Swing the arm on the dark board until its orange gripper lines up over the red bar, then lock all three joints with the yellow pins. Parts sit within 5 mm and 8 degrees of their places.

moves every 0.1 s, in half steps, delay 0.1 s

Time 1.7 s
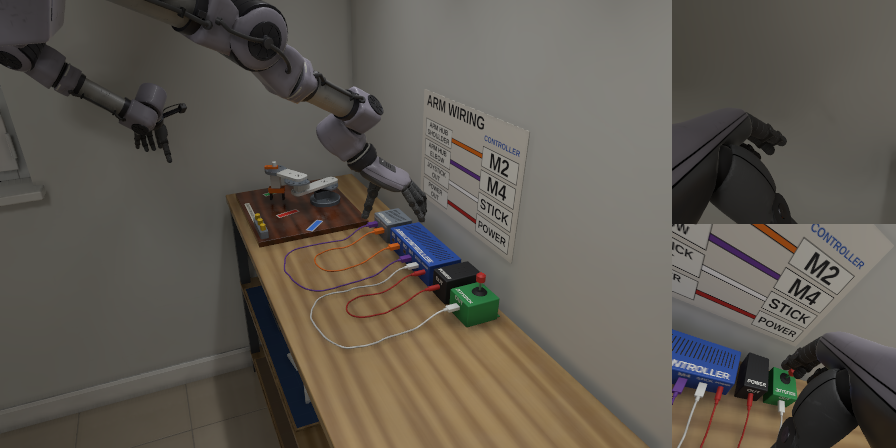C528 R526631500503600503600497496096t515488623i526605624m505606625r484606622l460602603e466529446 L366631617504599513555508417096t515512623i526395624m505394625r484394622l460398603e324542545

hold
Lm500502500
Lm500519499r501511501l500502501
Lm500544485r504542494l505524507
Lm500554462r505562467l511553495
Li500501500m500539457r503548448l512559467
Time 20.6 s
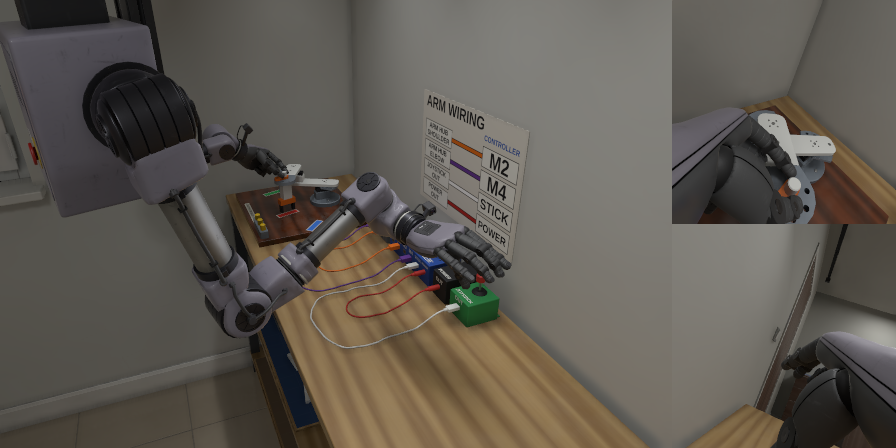C528 R557630434558567454528430434096t515488623i526605624m505606625r484606622l460602603e453635427 L454650616574564478486483403012t515474624i522438626m505455564r488458557l472460551e351622549

Lt500499501m500500506r500501505l500501504
Li500500501m500501505r500501505l500501504
Ll500501503
Lt500499500l500501502
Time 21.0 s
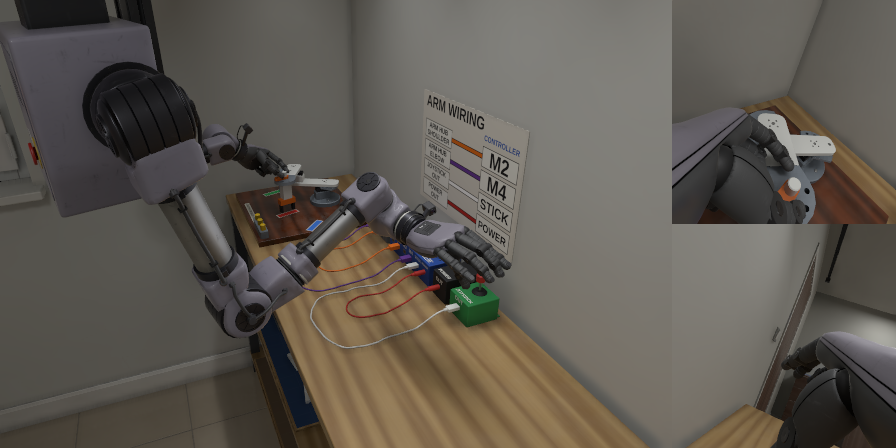C528 R557630434558567454528430434096t515488623i526605624m505606625r484606622l460602603e453635427 L454650616574564478486483403017t515476625i522431625m505456573r489460564l473461557e351622549

Lm500500501
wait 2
L500490500t500498499i500503499
L500478498501500502500t500492498i499508498m500500499r500500499l500500499
L497468497501502504500t500498500i500502500m500499500r500500501l500500501
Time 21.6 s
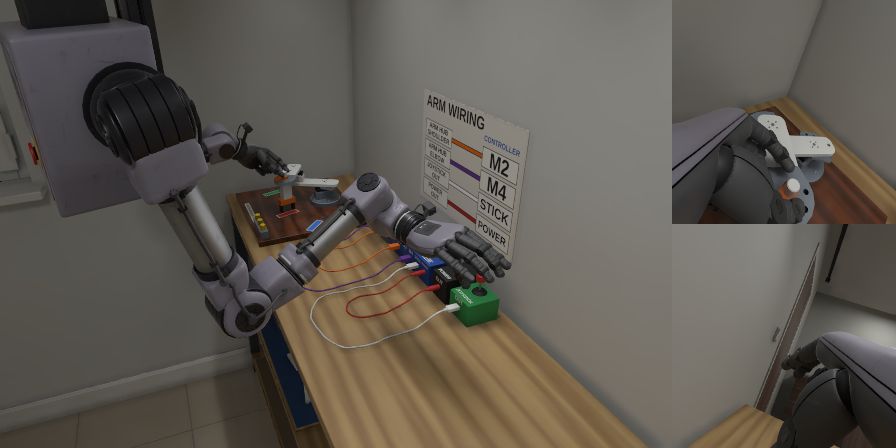C528 R557630434558567454528430434096t515488623i526605624m505606625r484606622l460602603e453635427 L454649616574564478486483402014t515474624i522434625m505457574r489460566l473462559e351622550

L490464491502502509500t500497499i500503499m500500499r500501500l500500501
L471472477505504514500t501489498i499510497m500500497r500500498l500500498
L452490458507504516500t500501501i500498501m500500501r500499500l500500499
L439518445504504517500r500500501l500500501
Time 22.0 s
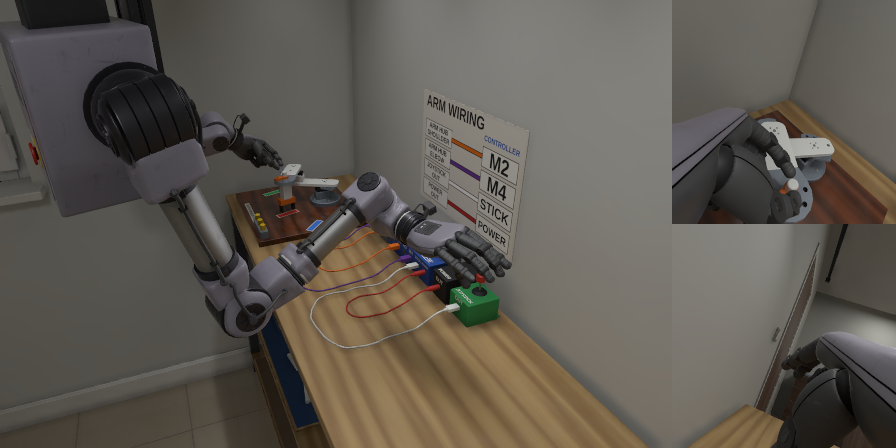C528 R557630434558567454528430434096t515488623i526605624m505606625r484606622l460602603e453635427 L450643612568570479486485402001t516465623i521443623m505456572r489460565l473462558e346618552

L439544436505506515500m500500502l500500501
L447566438505506514500t500503500
L457580447503504513500
L470588460502502511500
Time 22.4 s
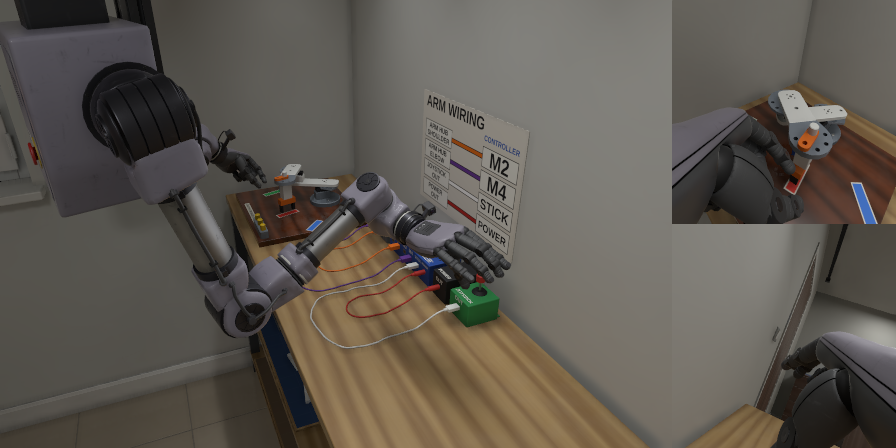C528 R557630434558567454528430434096t515488623i526605624m505606625r484606622l460602603e453635427 L437653600559578480484487402011t515472624i522435626m505456575r489460566l473462559e333614547

L483586476502502509500
L493570488503502507500
L499554496501502504500
L500538500
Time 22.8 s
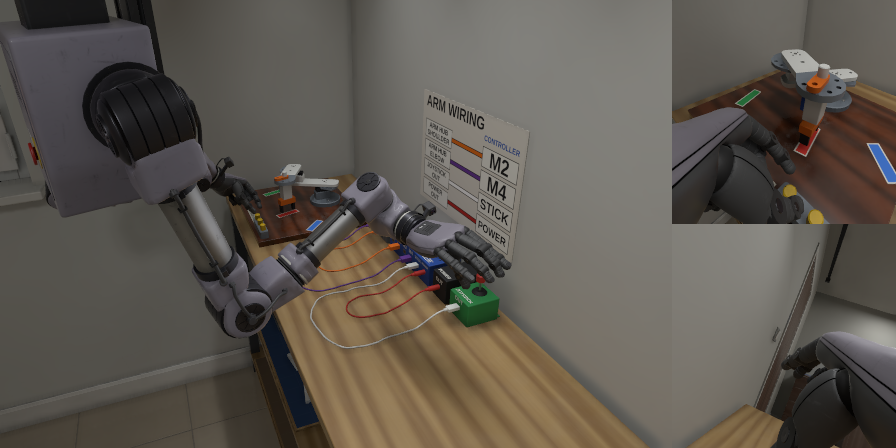C528 R557630434558567454528430434096t515488623i526605624m505606625r484606622l460602603e453635427 L434670595554582480484487402012t515472624i522435626m505456574r489460566l473462559e335622534

L500530500
L500516500
hold
hold
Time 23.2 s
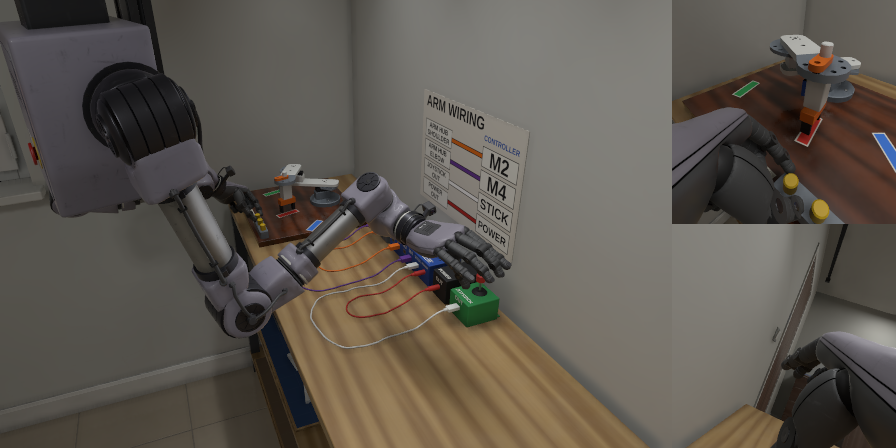C528 R557630434558567454528430434096t515488623i526605624m505606625r484606622l460602603e453635427 L434675595554582480483487402012t515472624i522435626m505456574r489460566l473462559e338625530

hold
Lt500498500i500503500
Lt500495500i500506500
L498500501i500506499
Lt500496500i500507499
